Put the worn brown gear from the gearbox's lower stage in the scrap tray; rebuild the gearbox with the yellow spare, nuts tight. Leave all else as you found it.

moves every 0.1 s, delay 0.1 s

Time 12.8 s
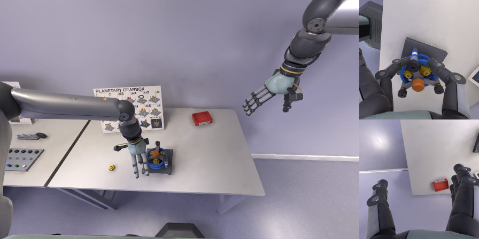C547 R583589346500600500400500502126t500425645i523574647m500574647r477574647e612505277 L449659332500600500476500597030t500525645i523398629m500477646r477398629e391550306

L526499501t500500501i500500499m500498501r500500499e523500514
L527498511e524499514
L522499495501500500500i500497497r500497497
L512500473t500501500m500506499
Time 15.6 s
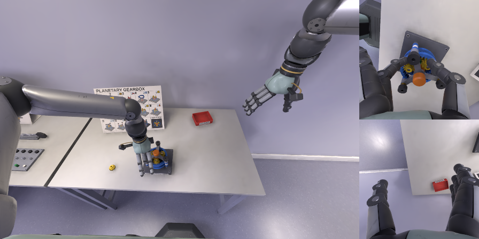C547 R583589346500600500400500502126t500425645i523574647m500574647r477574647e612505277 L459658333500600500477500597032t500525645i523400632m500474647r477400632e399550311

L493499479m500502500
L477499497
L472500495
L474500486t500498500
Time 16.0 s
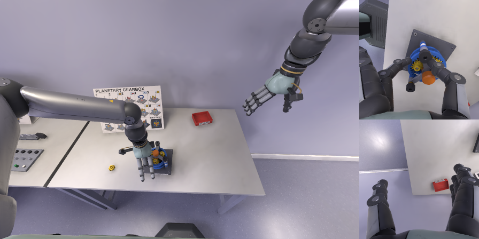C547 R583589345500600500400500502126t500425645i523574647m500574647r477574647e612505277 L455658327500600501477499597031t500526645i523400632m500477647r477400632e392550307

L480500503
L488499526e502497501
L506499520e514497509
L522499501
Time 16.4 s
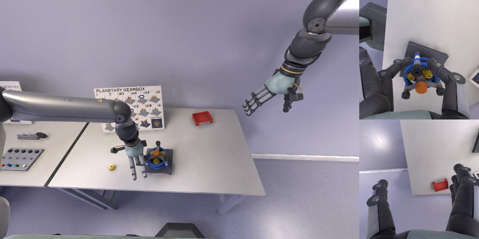C546 R583589346500600500400500502126t500425645i523574647m500574647r477574647e613505277 L449658332500600500477500597029t500525645i523400632m500477647r477400632e392549307

L527499503
L525498511m500501500
L518499493
L510500472m500506499
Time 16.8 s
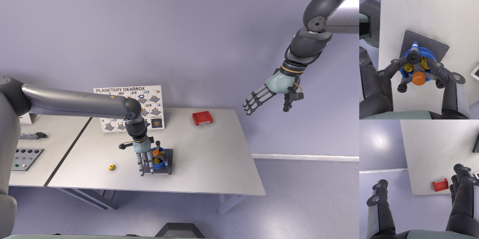C547 R583589346500600500400500502126t500425645i523574647m500574647r477574647e612505277 L459658333500600500477500597032t500524645i523400632m500474647r477400632e399550311

L493499479m500502499
L478499496
L472499495
L474500487m500499500e480498487
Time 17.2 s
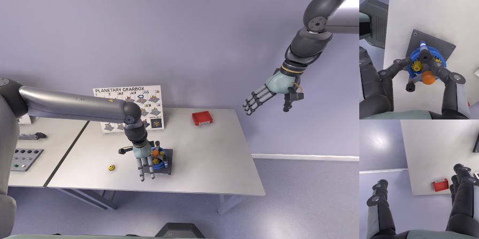C547 R583589345500600500400500502126t500425645i523574647m500574647r477574647e612505277 L455658327500600501477499597031t500527646i523400632m500478646r477400632e392550307

L480500504e490497493
L488499526e501496501
L506499518
L522499502
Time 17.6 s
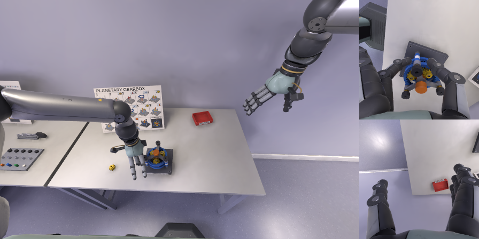C546 R583589346500600500400500502126t500425645i523574647m500574647r477574647e613505278 L449658332500600500477500597030t500525645i523400632m500477646r477400632e392549307

L526500502
L525498511
L518499494m500505500
L510499472m500506499
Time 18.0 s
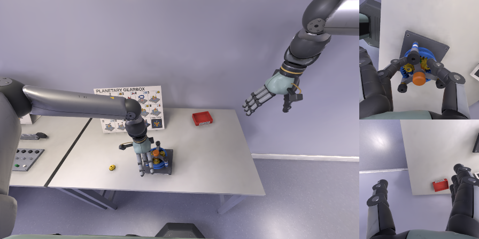C547 R583589346500600500400500502126t500425645i523574647m500574647r477574647e612505277 L459658333500600500477500597033t500525645i523400632m500474647r477400632e399551311

L493499479m500502500
L478499497
L472500495
L475500483
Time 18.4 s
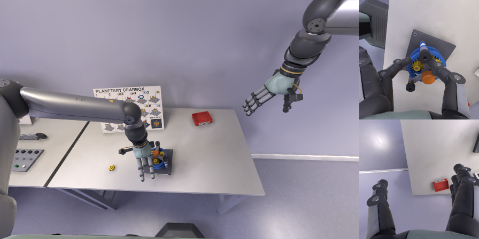C547 R583589345500600500400500502126t500425645i523574647m500574647r477574647e612505277 L455658327500600501477499597031t500527645i523400632m500477647r477400632e392551307

L485500484e489498492
hold
hold
hold
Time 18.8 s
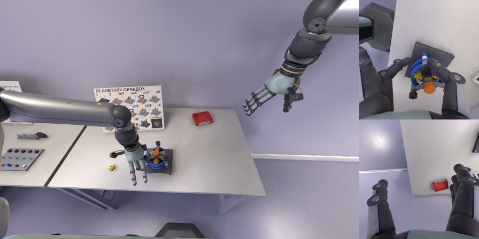C547 R583589346500600500400500502126t500425645i523574647m500574647r477574647e613505277 L451658323500600501477499597030t500525645i523400632m500477647r477400632e390550305

hold
hold
L494499518
L493499534
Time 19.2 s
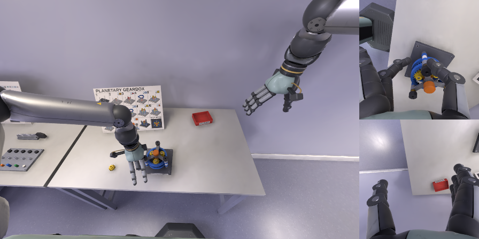C547 R583589346500600500400500502126t500425645i523574647m500574647r477574647e612505277 L450658324500600500477500597030t500525645i523400632m500477647r477400632e389550305

L506499521
L521499500
L525499502
L526498511
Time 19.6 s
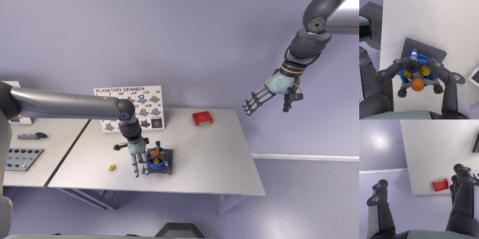C547 R583589346500600500400500502126t500425645i523574647m500574647r477574647e613505277 L454658331500600500477500597033t500525645i523400632m500474647r477400632e396550309

L519498494e512500507
L511499472m500506499e501499501
L493500479m500502500e490498495
L478499497
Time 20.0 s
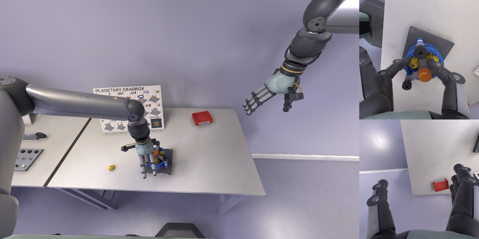C547 R583589345500600500400500502126t500425645i523574647m500574647r477574647e612505277 L460658326500600500477500597030t500525645i523400632m500477647r477400632e397550309

L473499495
L474500486
L480500504
L489499526
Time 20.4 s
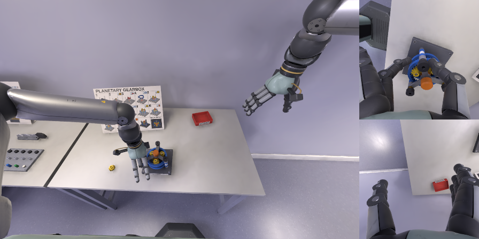C547 R583589345500600500400500502126t500425645i523574647m500574647r477574647e613505277 L451658325500600500477500597031t500526645i523400632m500477647r477400632e390550305

L506499519
L521500502
L525499503
L525498511
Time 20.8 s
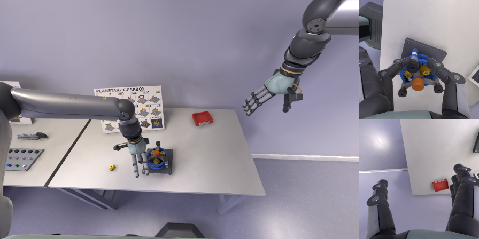C547 R583589346500600500400500502126t500425645i523574647m500574647r477574647e613505277 L454658331499600500477500597033t500525645i523400632m500474648r477400632e396551309

L519499494m500505498e514498508
L511499472m500506498
L493499479m500502499
L478499497
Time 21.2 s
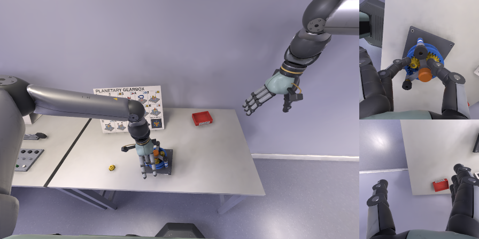C547 R583589345500600500400500502126t500425645i523574647m500574647r477574647e612505277 L460658326499600500477500597030t500525645i523400632m500477646r477400632e397550309

L472499495
L473500487
L480500504
L489499527
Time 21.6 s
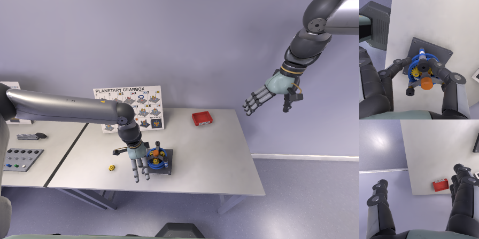C547 R583589345500600500400500502126t500425645i523574647m500574647r477574647e613505277 L450658327500600500477500597030t500525645i523400632m500477646r477400632e390550305

L506499519
L522500501
L526499502
L525498511m500501501e522499513
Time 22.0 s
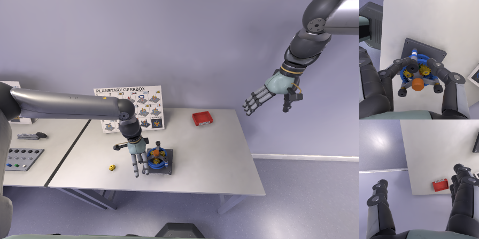C547 R583589346500600500400500502126t500425645i523574647m500574647r477574647e613505277 L454658331499600500477500597032t500525645i523400632m500475647r477400632e396551309

L519498494m500505500e514498508
L510499473m500506499e501500501
L494499480m500502500
L478500497
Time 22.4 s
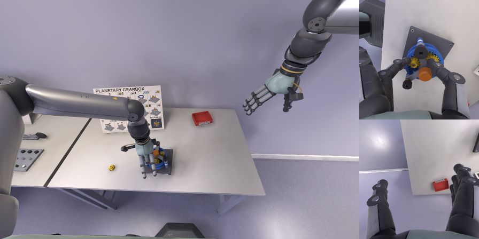C547 R583589345500600500400500502126t500425645i523574647m500574647r477574647e612505277 L460657326500600500477500597029t500525645i523400632m500478647r477400632e397550309

L472499495m500499500
L474500487
L480500504
L489499526
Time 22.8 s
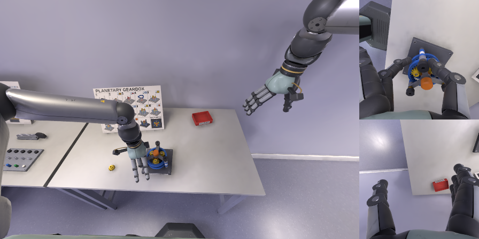C547 R583589345500600500400500502126t500425645i523574647m500574647r477574647e613505277 L451657325500600500477500597031t500525645i523400632m500477647r477400632e389550304

L506499519
L522499501e517498512
L526499503
L524498511
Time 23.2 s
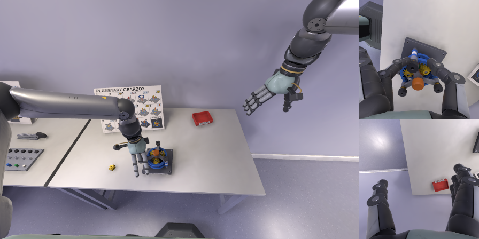C547 R583589346500600500400500502126t500425645i523574647m500574647r477574647e613505277 L455658331500600500477500597034t500525645i523400632m500473647r477400632e396550309

L516499492m500506499
L509499471
L493500479m500501500
L478499497
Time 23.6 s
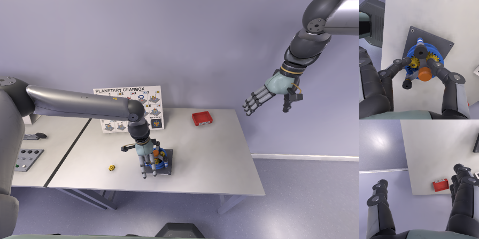C547 R583589345500600500400500502126t500425645i523574647m500574647r477574647e612505277 L460658326500600500477500597029t500525645i523400632m500477647r477400632e396551309

L473500495
L475501487
L482500505e490498493
L490498527e503495502
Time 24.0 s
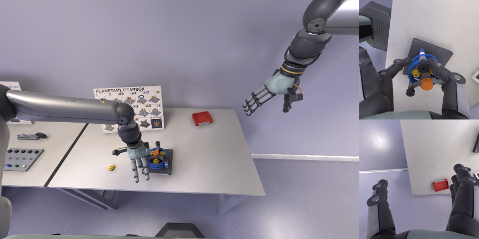C547 R583589345500600500400500502126t500425645i523574647m500574647r477574647e613505277 L451658325500600500477500597030t500525645i523400632m500477647r477400632e389550304

L507498519
L521499501
L525500502
L524499511
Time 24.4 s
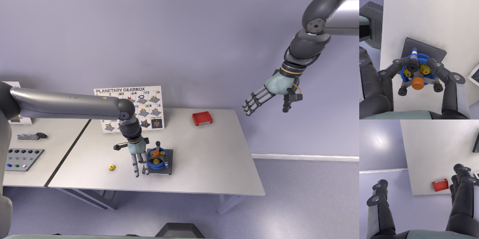C547 R583590346500600500400500502126t500425645i523574647m500574647r477574647e613505277 L454658331500600500477500597033t500525645i523400632m500474647r477400632e396550309

L518499494m500505499
L509500472m500504499
L492499481m500501500
L478499502
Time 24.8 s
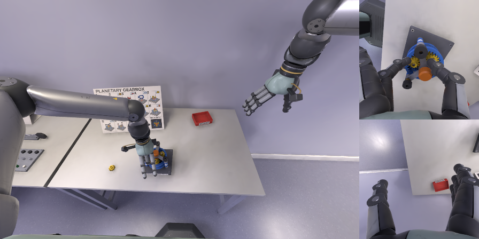C547 R583590345500600500400500502126t500425645i523574647m500574647r477574647e612505277 L460658326500600500477500597029t500525645i523400632m500477647r477400632e396551309

L481499508
hold
hold
hold
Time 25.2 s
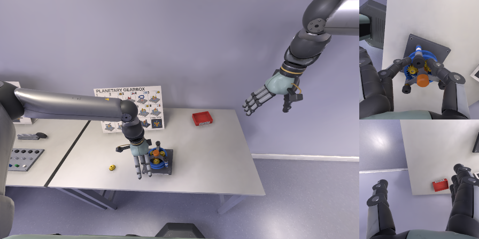C547 R583589346500600500400500502126t500425645i523574647m500574647r477574647e613505277 L455658329500600500477500597030t500525645i523400632m500477647r477400632e394551308

hold
hold
Lt500496500i500497497m500504500r500497497
Lt500495500m500506500
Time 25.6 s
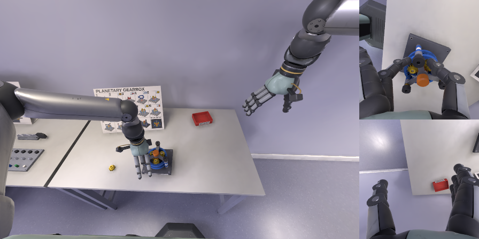C547 R583589345500600500400500502126t500425645i523574647m500574647r477574647e612505277 L455658329500600500477500597030t500525645i523400632m500477647r477400632e394551308

Lt500495500
Lt500495500i500497497m500501500r500497497
Lt500499500m500503499
Lt500496498i500498498m500508497r500498498
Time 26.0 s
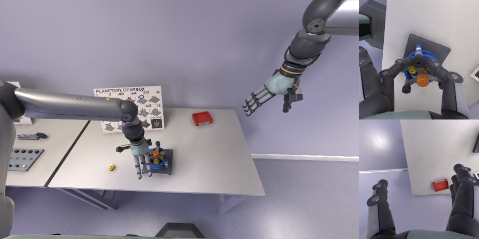C547 R583589346500600500400500502126t500425645i523574647m500574647r477574647e613505277 L455658329500600500477500597023t500520645i523401632m500480648r477401632e394551308

Lt500494497i500501500m500514495r500501500
Lt500492497i500504503m500516494r500504503
Li500505504m500515495r500505504
Li500504503r500504503
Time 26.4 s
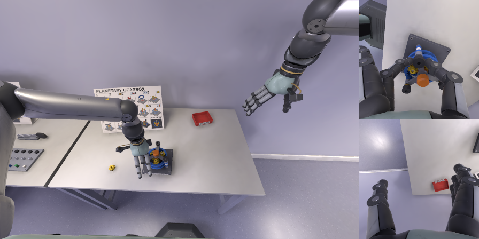C547 R583589346500600500400500502126t500425645i523574647m500574647r477574647e613505277 L455658329500600500477500597020t500520645i523406637m500481647r477406637e394551308

Li500503502r500503502
hold
L499494499e501494500
L499484500
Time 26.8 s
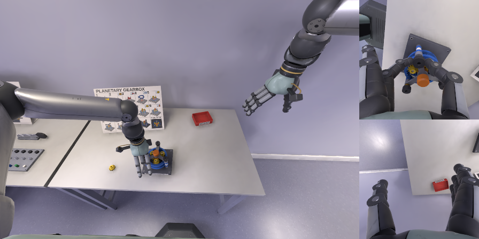C547 R583589346500600500400500502126t500425645i523574647m500574647r477574647e612505277 L455657329500600500477500597020t500520645i523413641m500482647r477413641e394550308

L495479503500501500500
L487481508500502500500
L477489515500503500500
L468500522500504499500
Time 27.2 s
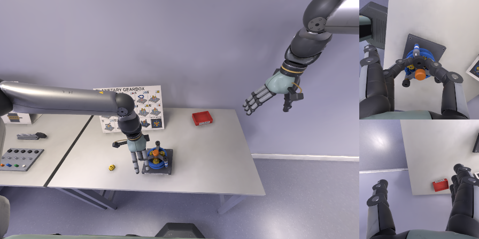C547 R583589346500600500400500502126t500425645i523574647m500574647r477574647e612505277 L451649332500600500479500598020t500520645i523413642m500482647r477413642e390545305

L463511526500505500500
L461520528500505500500
L462524528500505500500e499509500
L462525528500505500500
